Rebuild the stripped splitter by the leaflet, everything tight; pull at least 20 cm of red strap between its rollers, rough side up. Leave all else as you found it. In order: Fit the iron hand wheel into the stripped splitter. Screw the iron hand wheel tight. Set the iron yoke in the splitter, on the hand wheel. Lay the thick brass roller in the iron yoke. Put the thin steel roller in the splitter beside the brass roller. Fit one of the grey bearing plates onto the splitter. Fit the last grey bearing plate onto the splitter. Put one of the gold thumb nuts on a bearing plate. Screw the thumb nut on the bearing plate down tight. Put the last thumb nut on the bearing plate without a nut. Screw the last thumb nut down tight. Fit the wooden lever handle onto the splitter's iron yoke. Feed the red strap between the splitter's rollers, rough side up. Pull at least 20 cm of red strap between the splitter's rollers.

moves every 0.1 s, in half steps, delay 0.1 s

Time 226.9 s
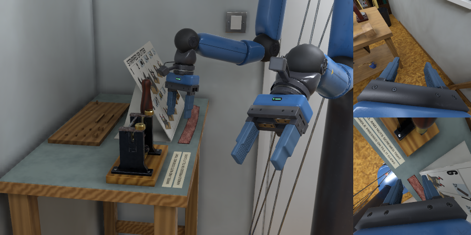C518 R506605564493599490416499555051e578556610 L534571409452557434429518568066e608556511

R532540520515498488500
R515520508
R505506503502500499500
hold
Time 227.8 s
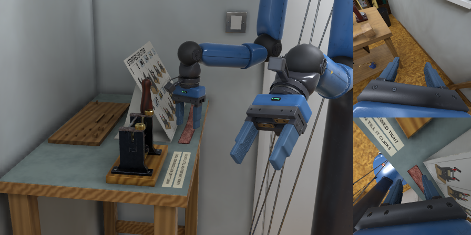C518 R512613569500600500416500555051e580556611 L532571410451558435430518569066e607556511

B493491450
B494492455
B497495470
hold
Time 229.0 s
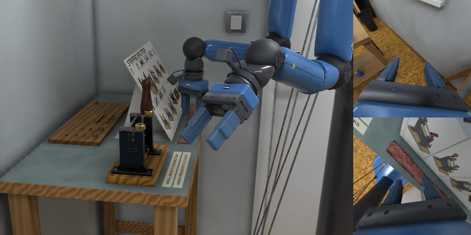C518 R516613590500600500426500567051e590556620 L511571430441557443442519579066e601556517

hold
R498500496495466503500
R499500498486432504500
R500500500485422507500
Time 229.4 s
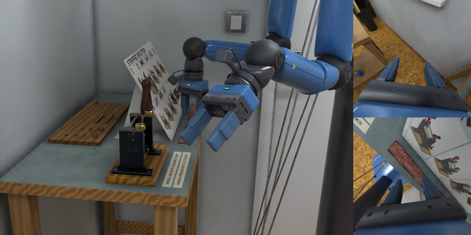C518 R516613589499600498419501559051e590556620 L511571429441558443442518579066e601556517

R499498498486422509500
R499498494485422511500
R499500494486422513500
R497500495488422517500
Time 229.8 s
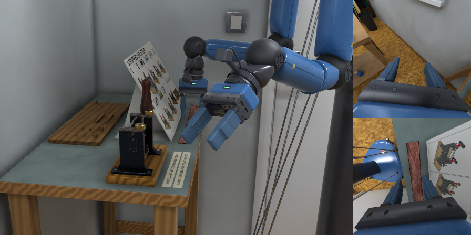C518 R516613588498599486400498503051e593556621 L511571430441557443442518579066e601556517

R498498496487422519500
R499498498488422521500
R499498498489422523500
R500498496489424525500
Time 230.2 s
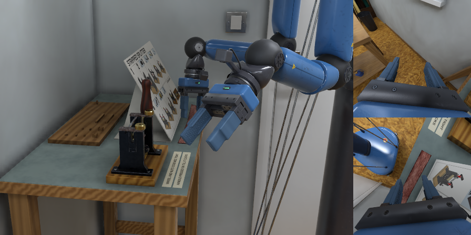C518 R515613587496597474417482448051e596556622 L511571429441557443442518579066e601556517

R500500496488424527500
R498498496489424529500
R498498496490426531500
R498498496489428534500
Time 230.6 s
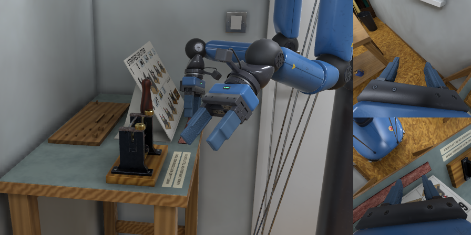C518 R515613587494593463464464414051e597556622 L511571429441557443442518579066e601556517

R500498496490428535500
R498498496492430539500
R498498496491432542500
R501498497491432542500
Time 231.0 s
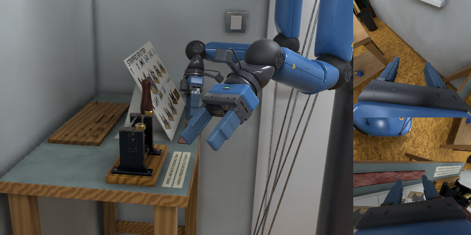C518 R515612586493588453525456414051e598556622 L511571429441557443442518579066e601556517

R501498497491432544500
R498498496492434545500
R498496496491436548500
R498496496492438550500
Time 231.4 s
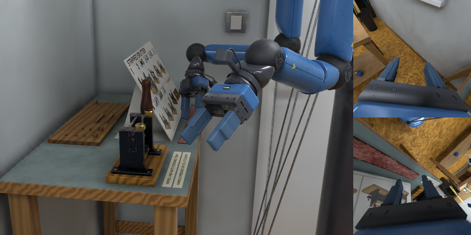C518 R515612585492581443576468443051e599556621 L511571429441557443442518579066e601556517

R499498498493446547500
R499498498496460535500
R500498500498476521500
R500500500498488510500
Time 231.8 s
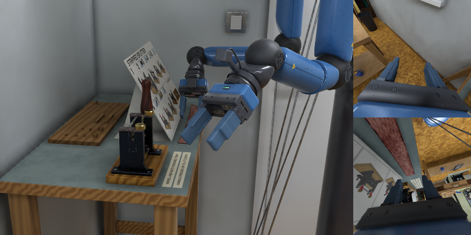C518 R514611584490575435598495480051e599556621 L511571429441557443442518579066e601556517

hold
hold
R500498500
R500498500501500502500
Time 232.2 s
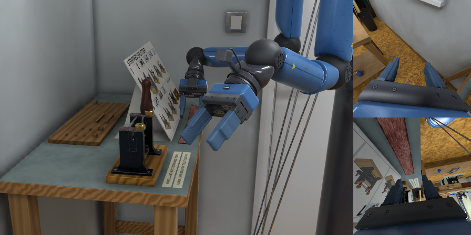C518 R514611584490574434599500485051e599556621 L511571429441557443442518579066e601556517

hold
R502500499
hold
hold
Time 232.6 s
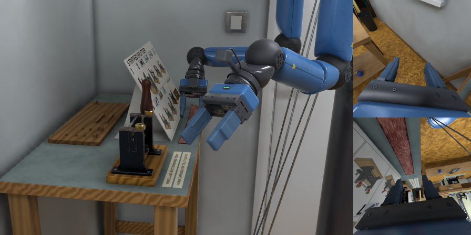C518 R515611584490574434599500485051e599556621 L511571429441557443442518579066e601556517

hold
hold
hold
R499500503
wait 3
R492536497500502500500
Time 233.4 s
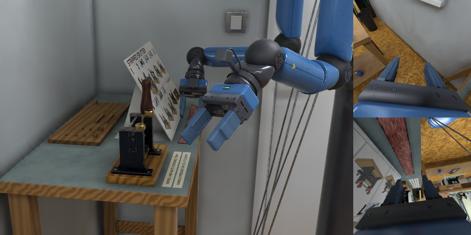C518 R514611585490574434599500485051e599556621 L511571429441557443442518579066e601556517

R484568494502504499500
R487564495501504497500
R491544500500504500500
R496524502
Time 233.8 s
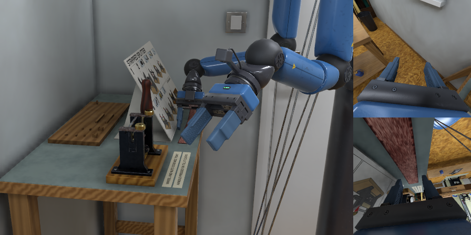C518 R512623583489574434599499483051e595556621 L511571429441557443442518579066e601556517

R500508500
hold
hold
hold
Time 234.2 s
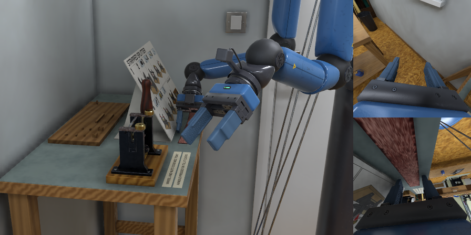C518 R511625584488574434598500482051e594556621 L511571429441557443442518579066e601556517

R500502500500500500466
hold
hold
hold
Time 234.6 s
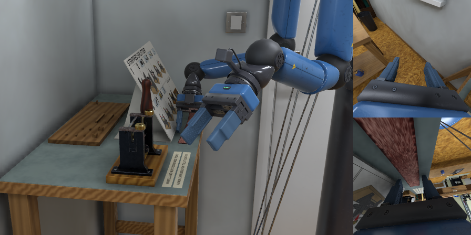C518 R511625584488574434598500482051e594556621 L511571429441557443442518579066e601556517

hold
hold
hold
R500502500500500500494
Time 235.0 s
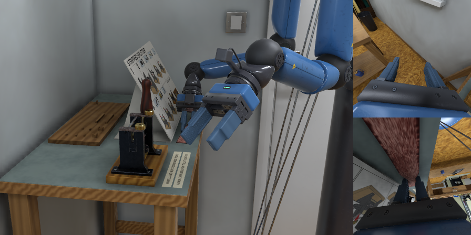C518 R512625584488574434598500482020e594556621 L511571429441557443442518579066e601556517

hold
hold
R499500498502500499500 L499500503499502498490
R500482496505502497500 L497500508493510490500
R501460493509504496496 L494500516484520479500
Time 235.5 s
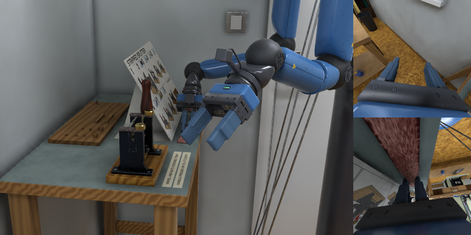C518 R511625584488575434598500482018e594556621 L511571429441558443442519579066e601556517

R506450495512514492509 L491500524473532466500
R514450498514526487500 L491502533466542456500
R516454501515536484500 L489502534469544457500
R512474503508526490500 L494500520482526475500
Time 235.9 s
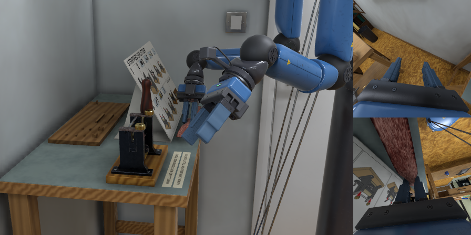C518 R513615583486581443596496471017e600556622 L509572435443561446469546584056e602556517

hold
hold
R497500499500500500500
R497500499500500500497
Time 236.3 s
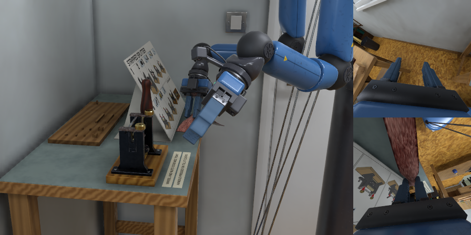C518 R514612583484584448591493460019e603556622 L509572437443563447484555582056e602556517

hold
L502500499
hold
hold
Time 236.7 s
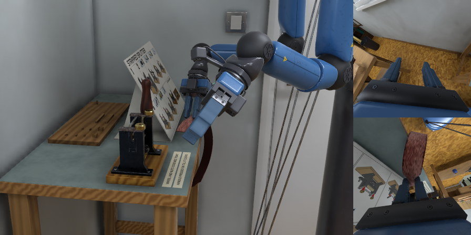C518 R514612583484584448591493460018e603556622 L509572437443563447484555582056e602556517

hold
hold
hold
hold
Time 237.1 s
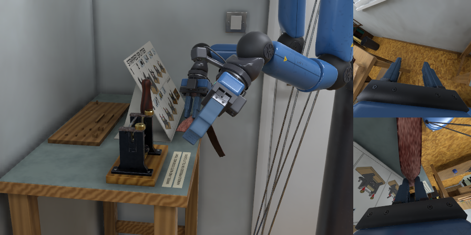C518 R514612583484584448591493460018e603556622 L509572437443563447484555582056e602556517

L500498500
hold
hold
hold
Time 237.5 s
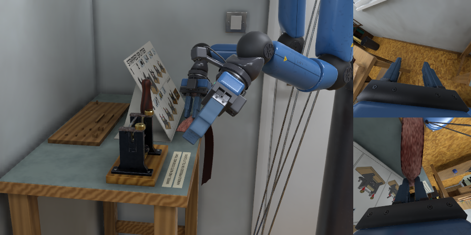C518 R514612583484584448591493460018e603556622 L509572437443563447484555582056e602556517

hold
hold
hold
hold
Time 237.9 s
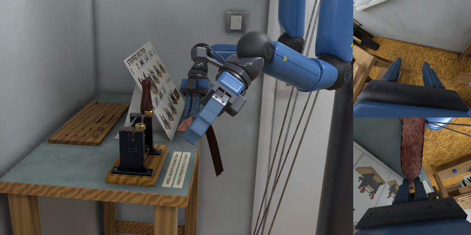C518 R514612583484584448591493460018e603556622 L508572437443563447484555582056e602556517

hold
hold
hold
hold
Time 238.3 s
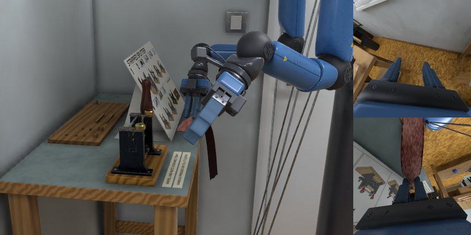C518 R514612583484584448591493460018e603556622 L508572437443563447484555582056e602556517

hold
hold
hold
hold
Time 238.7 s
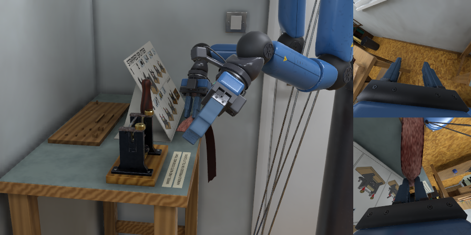C518 R514612583484584448591493460018e603556622 L508572437443563447484555582056e602556517

hold
hold
hold
hold
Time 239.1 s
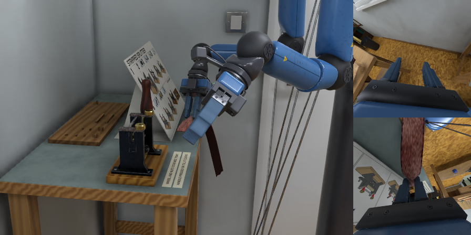C518 R514612583484584448591493460018e603556622 L508572437443563447484555582056e602556517

hold
hold
hold
hold
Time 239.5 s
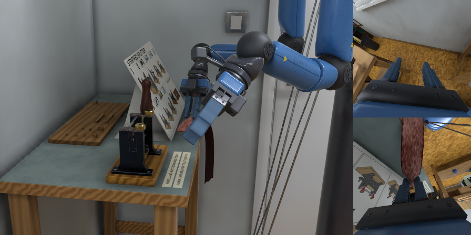C518 R514612583484584448591493460018e603556622 L508572437443563447484555582056e602556517

hold
hold
hold
hold
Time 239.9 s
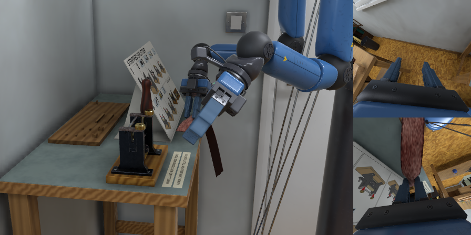C518 R514612583484584448591493460018e603556622 L508572437443563447484555582056e602556517

hold
hold
hold
hold
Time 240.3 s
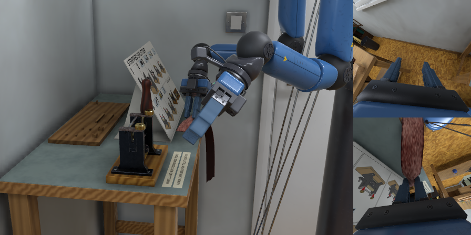C518 R514612583484584448591493460018e603556622 L508572437443563447484555582056e602556517

hold
hold
hold
hold
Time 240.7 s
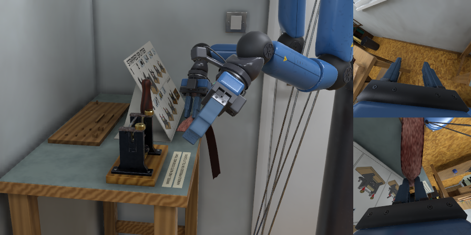C518 R514612583484584448591493460018e603556622 L508572437443563447484555582056e602556517

hold
hold
hold
hold
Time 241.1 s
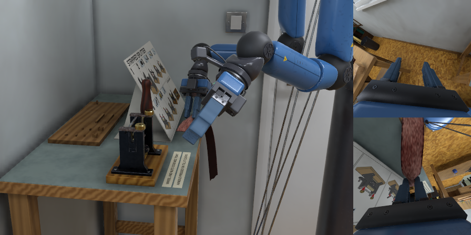C518 R514612583484584448591493460018e603556622 L508572437443563447484555582056e602556517

hold
hold
hold
hold
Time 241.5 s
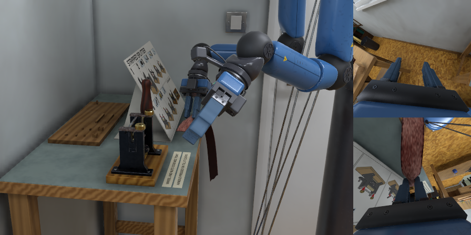C518 R514612583484584448591493460018e603556622 L508572437443563447484555582056e602556517

hold
hold
hold
hold
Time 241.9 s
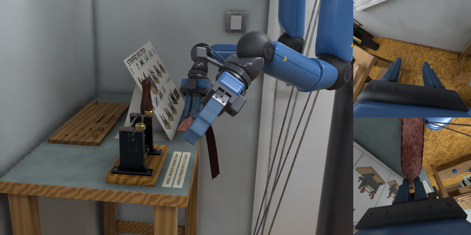C518 R514612583484584448591493460018e603556622 L508572437443563447484555582056e602556517

hold
hold
hold
hold
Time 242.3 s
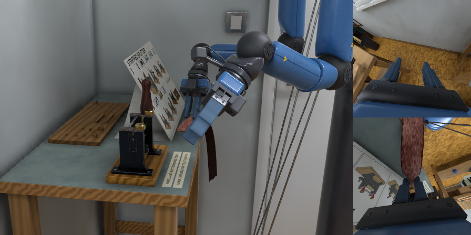C518 R514612583484584448591493460018e603556622 L508572437443563447484555582056e602556517

hold
hold
hold
hold
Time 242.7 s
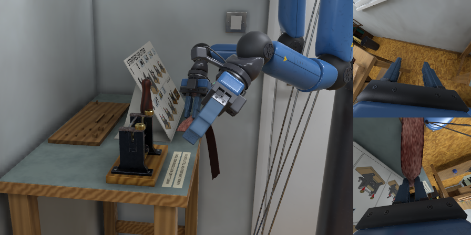C518 R514612583484584448591493460018e603556622 L508572437443563447484555582056e602556517

hold
hold
hold
hold
